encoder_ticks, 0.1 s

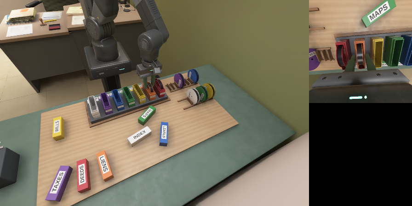R joints -28 36 105 0 39 26, 447 130 99, 0 0 -100, 3 -100 0, 29. Torso joints 459. Base. Camera 942 -89 575, -59 31 -75, 42 91 4
1732,2462,3238,2048,2494,2345,29,459,0,0,2048

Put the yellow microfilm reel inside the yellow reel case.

1733,2458,3238,2048,2498,2344,29,459,0,0,2048
